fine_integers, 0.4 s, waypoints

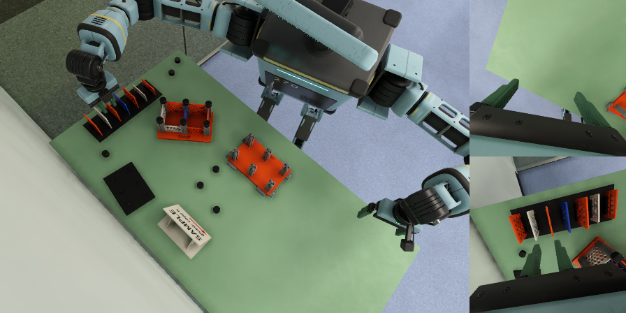R 452 -557 126, -1 0 -100, -95 31 1, 28. L 439 385 152, 0 0 -100, 0 -100 0, 110. Base. Camera 815 1 1028, -39 -10 -91, -42 90 8
45162,-55725,12578,18446,-25334,-139,2758,43854,38505,15189,31401,17,15,11000,0,0,0

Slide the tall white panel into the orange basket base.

46493,-59772,10852,18440,-25329,1,2758,43872,38508,15186,31402,17,11,11000,5,-1,0
